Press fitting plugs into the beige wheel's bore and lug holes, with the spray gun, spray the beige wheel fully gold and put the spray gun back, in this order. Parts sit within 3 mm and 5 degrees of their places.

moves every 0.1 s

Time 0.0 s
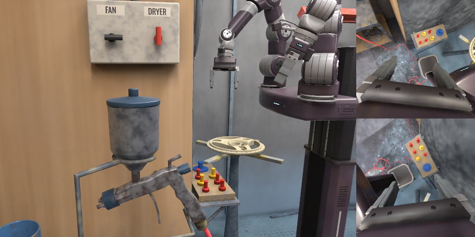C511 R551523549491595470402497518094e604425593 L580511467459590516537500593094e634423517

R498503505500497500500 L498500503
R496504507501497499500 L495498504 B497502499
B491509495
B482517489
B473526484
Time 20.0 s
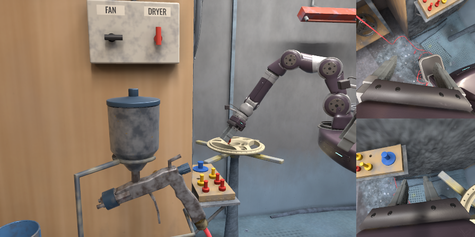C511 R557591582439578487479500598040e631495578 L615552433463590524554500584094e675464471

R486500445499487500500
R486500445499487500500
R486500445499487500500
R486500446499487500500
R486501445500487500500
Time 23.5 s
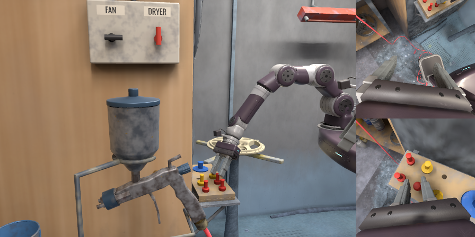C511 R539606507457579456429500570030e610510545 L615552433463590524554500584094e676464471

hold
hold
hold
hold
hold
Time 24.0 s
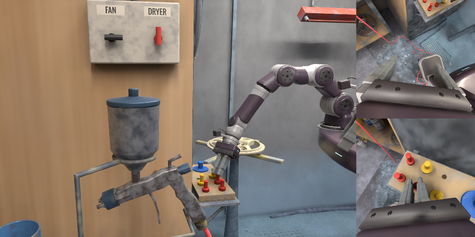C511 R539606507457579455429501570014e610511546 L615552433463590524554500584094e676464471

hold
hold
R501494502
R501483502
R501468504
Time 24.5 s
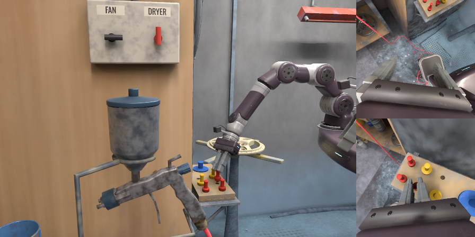C511 R539600507457579455429501570014e611507546 L615552433463590524554500584094e676464471

R501460509500501500500
R505466526501505500500
R508479543500509499500
R510491555500511499500
R511500559500512499500
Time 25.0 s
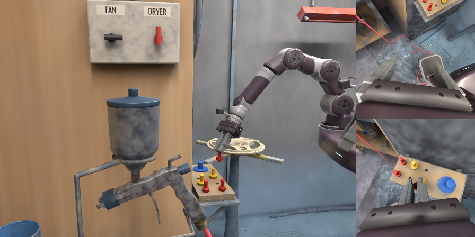C511 R542586522452578460437501578014e619494553 L615552433463590524554500584094e676464471

R512504560500513499500
R512505560501513499500
R511504560501513499500
R511505560500513499500
R511505560500513499500
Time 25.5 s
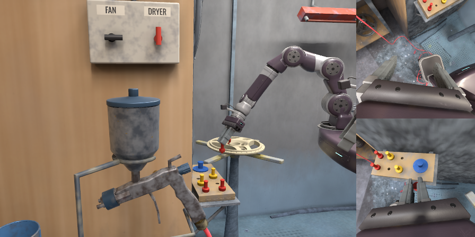C511 R550586556444578473459501591014e626491565 L615552433463590524554500584094e675464471

R511505560501513499500
R510505561501513499500
R510506561501513499500
R510506561500513499500
R510507561500513499500
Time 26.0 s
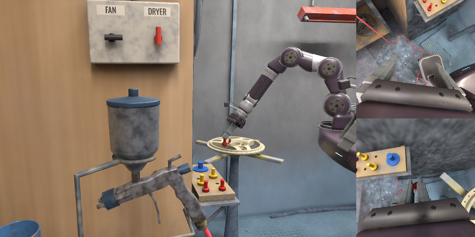C511 R557587583440579485478501598014e631492577 L615552433463590524554500584094e675464471

R509507561501513499500
R509507561501514499500
R509507561501514500500
R509507561501513500500
R509508561501513500500
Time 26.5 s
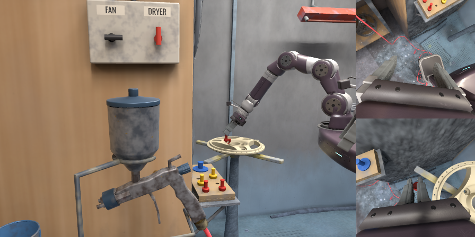C511 R565591616439579501503501600014e634496590 L615552433463590524554500584094e675464471

R509508562501513500500
R509508562501514500500
R509508563501514499500
R509508563501513499500
R509508562501513500500
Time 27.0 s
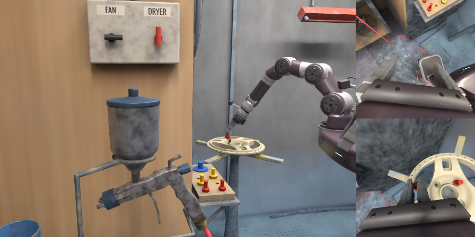C511 R573594647441580515526501597014e636503604 L615552433463590524554500584094e675463471

R508510559501513501500
R507513554501511501500
R503516536501507500500
R498518517
R496513507
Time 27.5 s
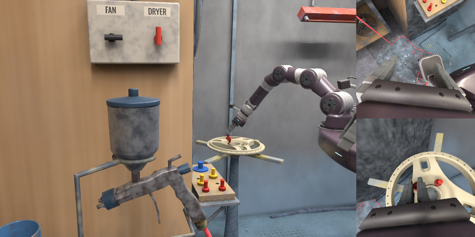C511 R577602663444579523538501592014e637513613 L615552433463590524554500584094e675463471

R496507505
hold
hold
hold
hold
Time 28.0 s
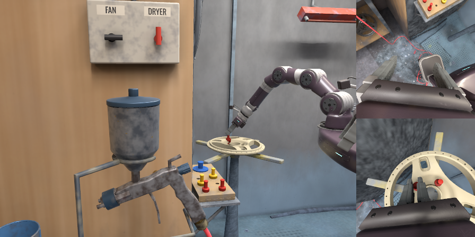C511 R577602664443579523538500592014e637514614 L615552433463590524554500584094e675463471

hold
hold
R495500503
hold
R496501504
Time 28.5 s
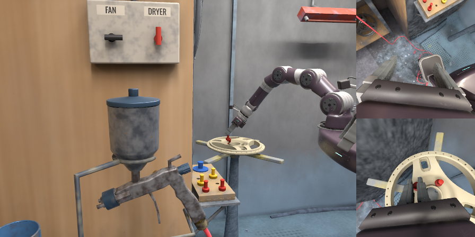C511 R577602663443579523538500592014e637514613 L615552433463590524554500584094e675463471

hold
hold
R496508504
R497515504
R497520504
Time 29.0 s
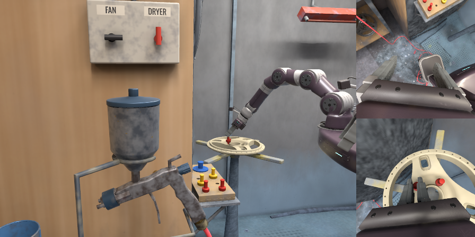C511 R577606663444579523538500592014e637516614 L615552433463590524554500584094e675463471

R497520504
R496518505
R497517504
R496514505
R496512505
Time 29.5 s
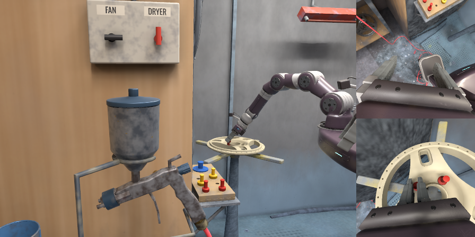C511 R577615663444579523538500592014e636523615 L615552433463590524554500584094e675463471

R496509505
R496508505
hold
hold
hold
